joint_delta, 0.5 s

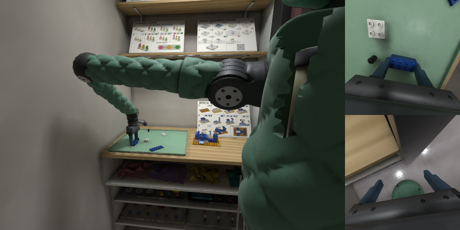R joints 60 39 -99 144 -146 98 -76, 423 -61 24, 34 0 -94, 0 -100 0, 110. L joints 31 100 -65 95 97 -56 -91, 474 860 23, 0 0 -100, -100 -8 0, 62. Torso joints 758. Base. Camera -505 241 472, 92 31 -22, 32 -95 0

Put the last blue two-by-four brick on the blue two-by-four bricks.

L510516530538492463537490 B500500500
